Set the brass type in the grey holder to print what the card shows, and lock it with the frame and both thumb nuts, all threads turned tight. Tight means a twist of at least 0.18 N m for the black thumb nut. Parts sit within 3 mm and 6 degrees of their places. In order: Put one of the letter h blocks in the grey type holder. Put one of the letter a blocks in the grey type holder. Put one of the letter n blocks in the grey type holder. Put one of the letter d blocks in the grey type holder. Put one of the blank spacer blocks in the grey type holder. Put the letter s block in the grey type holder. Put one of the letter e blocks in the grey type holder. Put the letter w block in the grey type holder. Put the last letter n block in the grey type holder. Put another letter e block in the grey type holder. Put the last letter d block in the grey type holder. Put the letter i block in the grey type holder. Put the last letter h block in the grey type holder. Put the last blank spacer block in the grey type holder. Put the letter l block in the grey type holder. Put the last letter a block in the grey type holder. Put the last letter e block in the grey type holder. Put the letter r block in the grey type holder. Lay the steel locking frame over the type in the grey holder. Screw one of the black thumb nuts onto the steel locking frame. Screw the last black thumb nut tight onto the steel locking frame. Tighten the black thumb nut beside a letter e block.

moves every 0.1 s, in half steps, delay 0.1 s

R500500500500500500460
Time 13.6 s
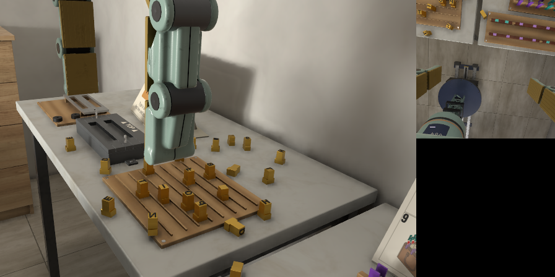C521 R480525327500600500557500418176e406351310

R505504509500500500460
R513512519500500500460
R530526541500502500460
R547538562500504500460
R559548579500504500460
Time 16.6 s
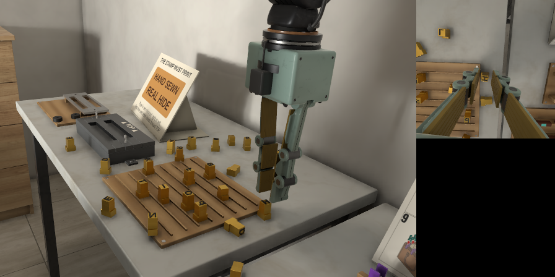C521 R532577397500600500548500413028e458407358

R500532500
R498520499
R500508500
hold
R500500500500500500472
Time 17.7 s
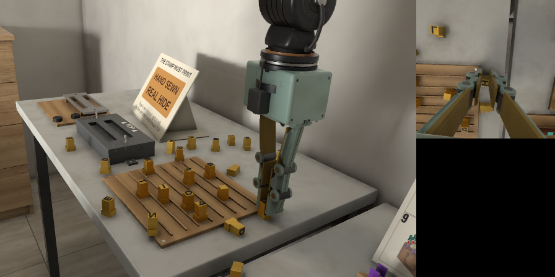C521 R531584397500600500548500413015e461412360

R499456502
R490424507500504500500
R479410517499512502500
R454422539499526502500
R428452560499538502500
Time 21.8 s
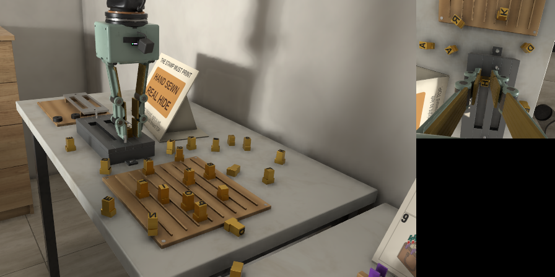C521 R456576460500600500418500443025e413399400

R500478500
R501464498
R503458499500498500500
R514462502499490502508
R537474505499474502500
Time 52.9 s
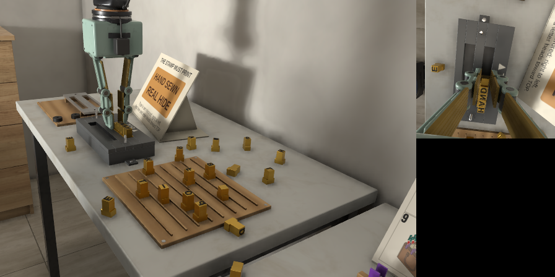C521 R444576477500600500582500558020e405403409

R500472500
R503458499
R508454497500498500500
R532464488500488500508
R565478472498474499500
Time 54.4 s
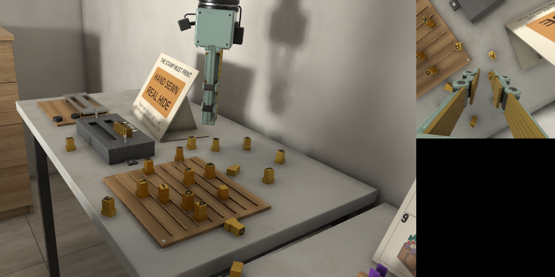C521 R506566468498600500509501600028e437416396

R588514534502466495500
R569518528502474495500
R548522521502482495500
R527522512502490495500
R510514507
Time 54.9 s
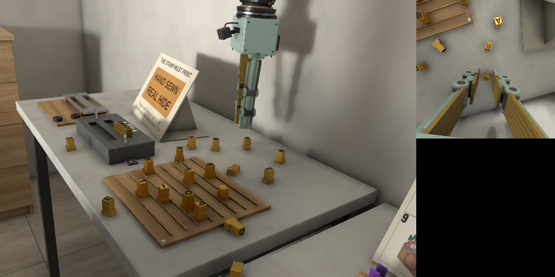C521 R526571474498600499482501598028e448438400

R502506505
R498500504
hold
hold
R500514500
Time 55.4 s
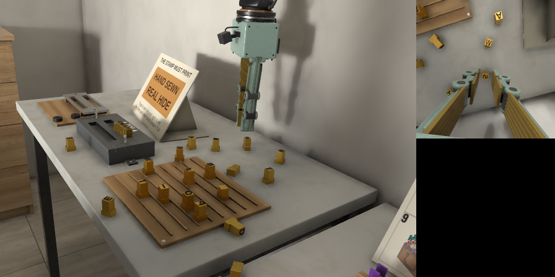C521 R526572475500600500482500598028e449440400

R499530502
R501544503
R499546502
R500538500
R500524500
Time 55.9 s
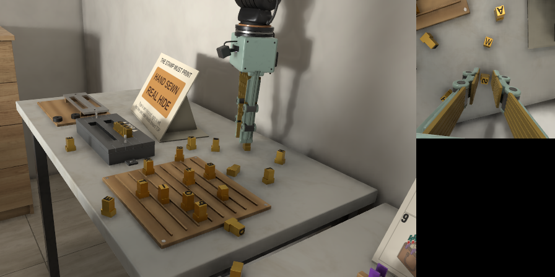C521 R526581475500600499482500598028e450444402

hold
R500502500
hold
R500500500500500500472
hold
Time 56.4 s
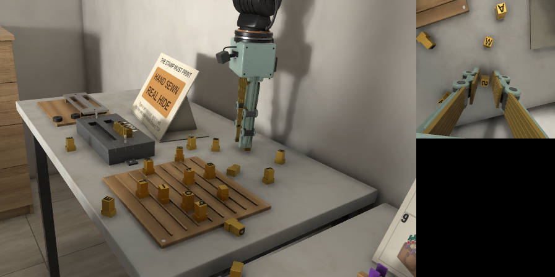C521 R526583475500600500482500598028e450446402

hold
hold
hold
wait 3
R500480500
R498456499
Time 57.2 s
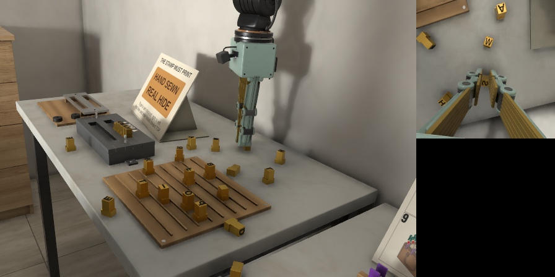C521 R526583475500600500482500598015e450446402

R488420497500504500500
R471404492500510500500
R435420480499524502500
R404450471499536502500
R383480464497544503500
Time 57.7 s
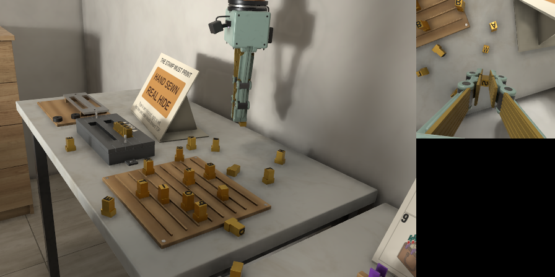C521 R519565473501600501491499600015e443427398

R374488464497546503500
R372496474496546505500
R370496487497548507500
R371496505498550505500
R371496520498548505500
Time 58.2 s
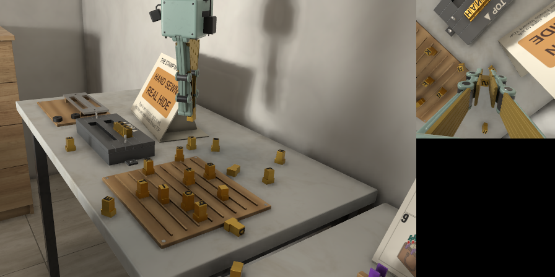C521 R486562466502600502534498594015e425402395

R374496539496548505500
R381498548498546505500
R391502550498542504500
R404502545501538503500
R423508536501530503500
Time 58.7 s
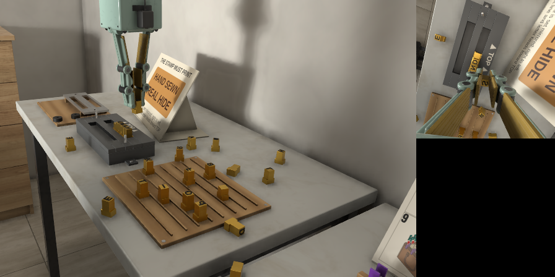C521 R453561475502600500571499571015e406396402

R445518526500522504500
R470536518
R490548507501504503500
R499544502
R500530500
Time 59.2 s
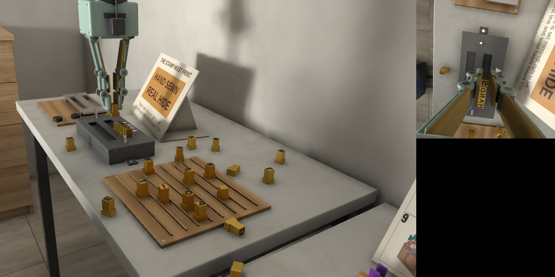C521 R441568481500600499582500557015e401399408

R500512500
hold
hold
R501508498
R502518496
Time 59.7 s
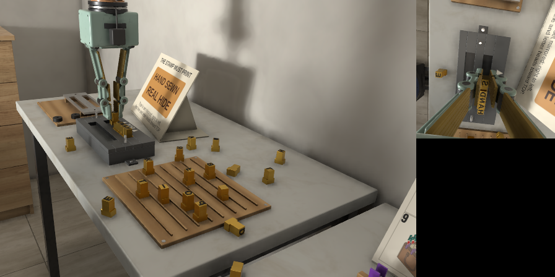C521 R441572481500600500582499557015e402401409

R503520497
R502516496
R501510498
hold
hold
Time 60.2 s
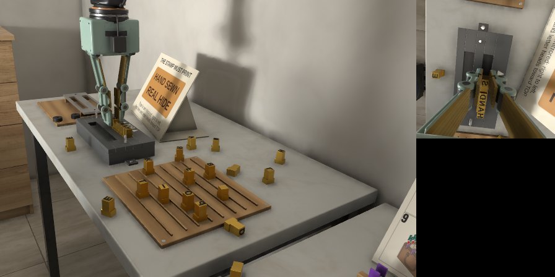C521 R441576480500600501582499557015e403403411

R500500500500500500510
R501500498500500500505
hold
hold
hold
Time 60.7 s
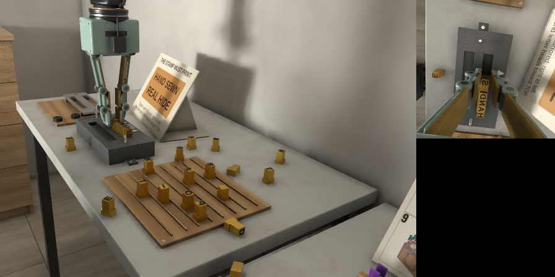C521 R441576480500600501582499557020e403403411

hold
R499492502
R499476502
R498460499
R495454496
R476464481500500500508
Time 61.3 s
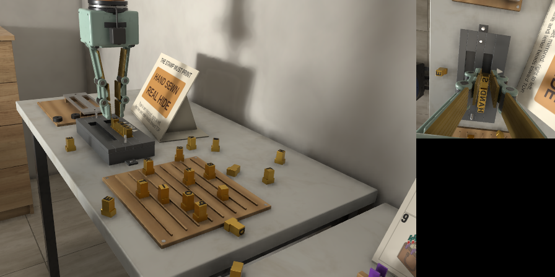C521 R441570480501600501582499557020e402400409

R449480458
R428498440497498501500
R423508436
R430514441
R442518453
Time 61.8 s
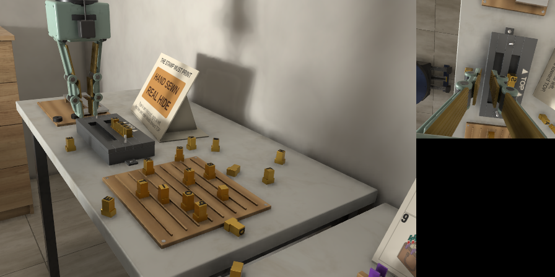C521 R425567467501600501582498558020e394390403

R463522471
R481522483
R494516493
hold
hold
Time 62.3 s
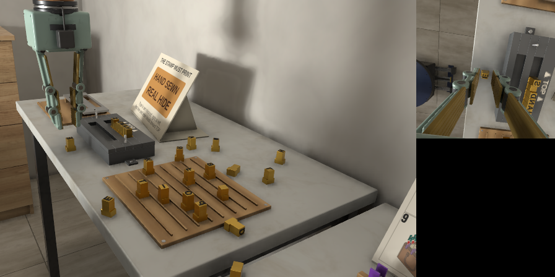C521 R418572461501600500582499558028e390388403

hold
R499514502
R499530502
R499544502
R500546500500502500500
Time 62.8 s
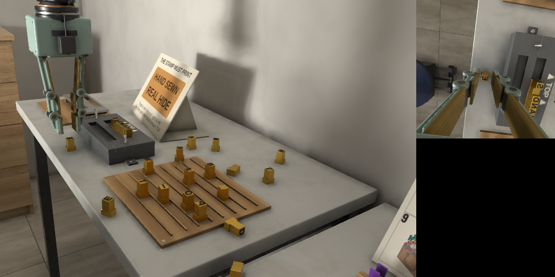C521 R418576462500600500582500558028e391390405

R500536500
R500524500
hold
R500502500
hold
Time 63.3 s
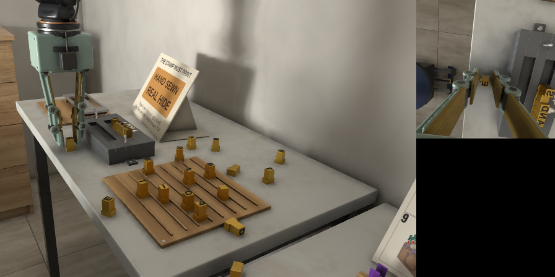C521 R418583462500600500582500557028e393396409

R500500500500500500472
hold
hold
hold
hold
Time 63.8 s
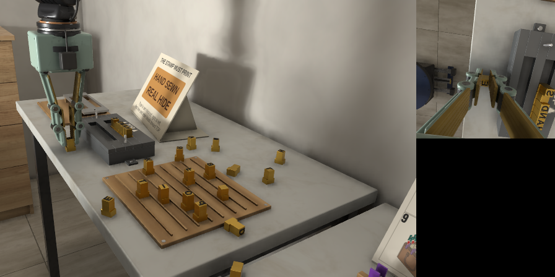C521 R418583462500600500582500557015e393396409

hold
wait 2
R500482500
R502460501
R508428508
R517410521500500500500
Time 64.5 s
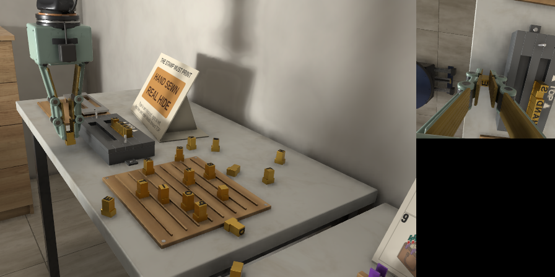C521 R418577462500600500582500557015e392393407

R539416546
R561442566
R571476577
R567494575
R551510562
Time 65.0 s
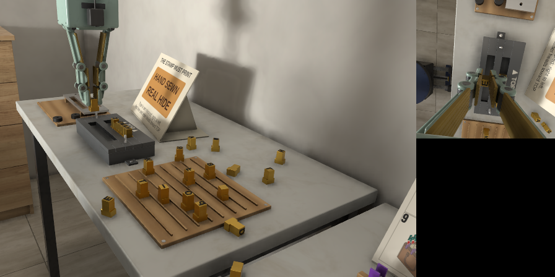C521 R432561476499600498582502557015e394391404

R538520543
R521536522
R508548508
R502544501
R501526498
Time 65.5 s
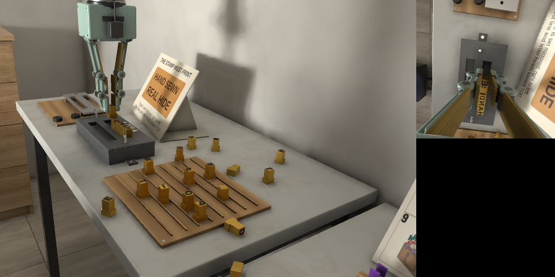C521 R438569484500600499582501557015e400401410

R498512499
hold
R500500500
hold
R501502498
R503510499
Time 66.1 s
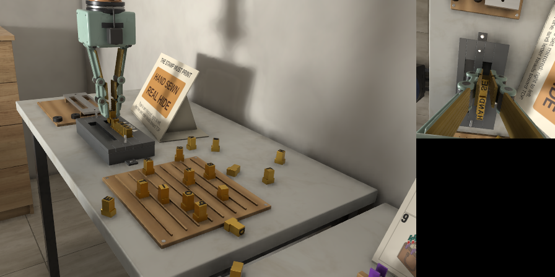C521 R438572484500600500582500557015e400402411

R503518497
R503520497
R503514497
R501506498
hold
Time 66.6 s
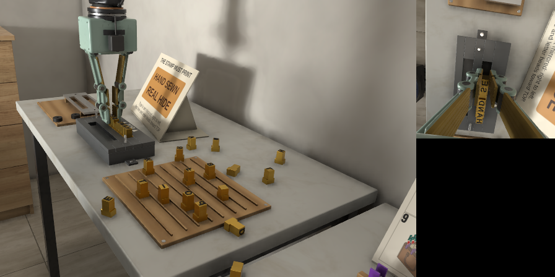C521 R439576484500600500582500557015e401405413

hold
R501502498500500500510
R501502498500500500505
hold
hold
R500500500
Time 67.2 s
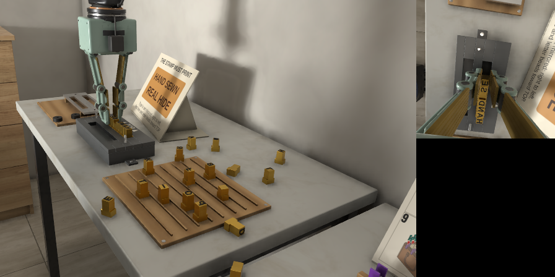C521 R439576484500600500582500557020e401405412

hold
R500490500
R500474500
R503460499
R508454497500502500500
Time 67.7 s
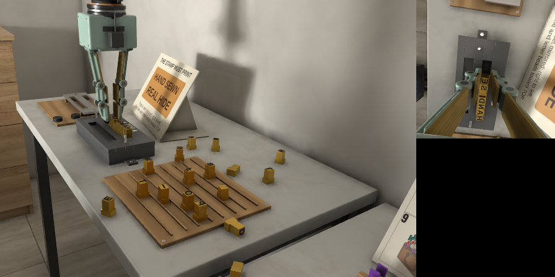C521 R439572483500600500582499557020e401403412

R528464486500508500508
R561478470500516500500
R592492455499524502500
R608500449499530502500
R617504453500532500500
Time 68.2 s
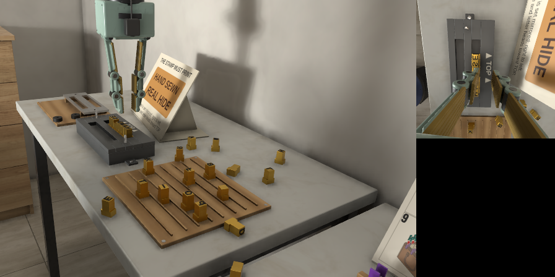C521 R454566476500600500589500545028e407399405

R620504461498532499500
R623504469498530499500
R624506480499530497500
R622506490500530496500
R612510499500528496500
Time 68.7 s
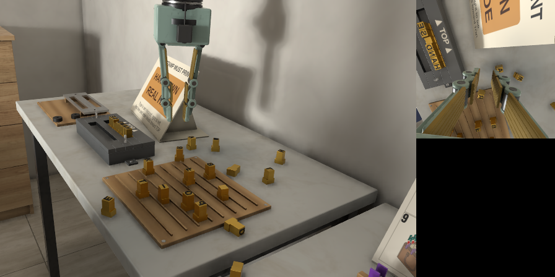C521 R487566468499600500599501517028e426407398

R595514502500524496500
R575518502502518496500
R551520503502512496500
R528520501
R510516502
